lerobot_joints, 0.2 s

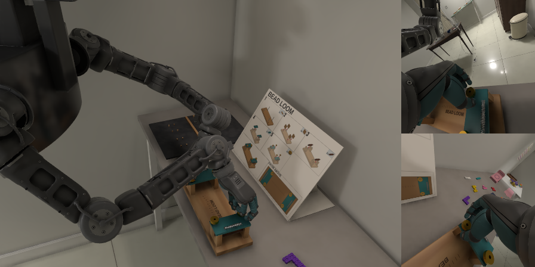R joints 41 7 -49 81 -2 -95 74, 613 -60 97, 1 0 -100, 84 -54 1, 36, tips 15 22 124, 24 72 126, 7 72 125, -10 40 66. L joints 50 34 -64 93 93 -82 -73, 440 70 98, -1 1 -100, 54 84 0, 36, tips 15 -21 124, 24 -72 126, 6 -72 125, -10 -40 65. Torso joints 410. Base. Camera 586 -791 866, -11 82 -56, 99 14 0
{"right_j1.pos": 40.9, "right_j2.pos": 6.6, "right_j3.pos": -48.7, "right_j4.pos": 80.9, "right_j5.pos": -2.3, "right_j6.pos": -95.0, "right_j7.pos": 74.1, "right_grip.pos": 37, "right_thumb_x.pos": 15.2, "right_thumb_y.pos": 21.8, "right_thumb_z.pos": 124.3, "right_index_x.pos": 23.7, "right_index_y.pos": 72.2, "right_index_z.pos": 125.6, "right_middle_x.pos": 6.6, "right_middle_y.pos": 72.5, "right_middle_z.pos": 125.2, "right_ring_x.pos": -10.1, "right_ring_y.pos": 40.0, "right_ring_z.pos": 65.8, "left_j1.pos": 50.4, "left_j2.pos": 33.7, "left_j3.pos": -63.9, "left_j4.pos": 93.2, "left_j5.pos": 93.3, "left_j6.pos": -81.8, "left_j7.pos": -73.1, "left_grip.pos": 38, "left_thumb_x.pos": 15.0, "left_thumb_y.pos": -21.3, "left_thumb_z.pos": 124.3, "left_index_x.pos": 23.6, "left_index_y.pos": -72.4, "left_index_z.pos": 125.8, "left_middle_x.pos": 6.4, "left_middle_y.pos": -72.3, "left_middle_z.pos": 124.9, "left_ring_x.pos": -10.3, "left_ring_y.pos": -40.3, "left_ring_z.pos": 65.5, "t1.pos": 409.7, "forward.pos": 0.0, "left.pos": 0.0, "turn_left.pos": 0.0}

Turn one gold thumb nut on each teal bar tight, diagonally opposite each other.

{"right_j1.pos": 39.8, "right_j2.pos": 13.8, "right_j3.pos": -49.0, "right_j4.pos": 87.2, "right_j5.pos": 7.7, "right_j6.pos": -83.0, "right_j7.pos": 55.7, "right_grip.pos": 37, "right_thumb_x.pos": 15.2, "right_thumb_y.pos": 21.4, "right_thumb_z.pos": 124.3, "right_index_x.pos": 24.2, "right_index_y.pos": 72.7, "right_index_z.pos": 125.6, "right_middle_x.pos": 6.6, "right_middle_y.pos": 72.4, "right_middle_z.pos": 125.3, "right_ring_x.pos": -10.0, "right_ring_y.pos": 40.2, "right_ring_z.pos": 65.3, "left_j1.pos": 45.6, "left_j2.pos": 39.8, "left_j3.pos": -61.6, "left_j4.pos": 102.6, "left_j5.pos": 85.1, "left_j6.pos": -69.2, "left_j7.pos": -50.3, "left_grip.pos": 37, "left_thumb_x.pos": 14.9, "left_thumb_y.pos": -21.3, "left_thumb_z.pos": 124.2, "left_index_x.pos": 24.0, "left_index_y.pos": -73.1, "left_index_z.pos": 125.4, "left_middle_x.pos": 6.3, "left_middle_y.pos": -72.4, "left_middle_z.pos": 124.9, "left_ring_x.pos": -10.3, "left_ring_y.pos": -40.6, "left_ring_z.pos": 64.9, "t1.pos": 409.6, "forward.pos": 0.0, "left.pos": 0.0, "turn_left.pos": 0.0}
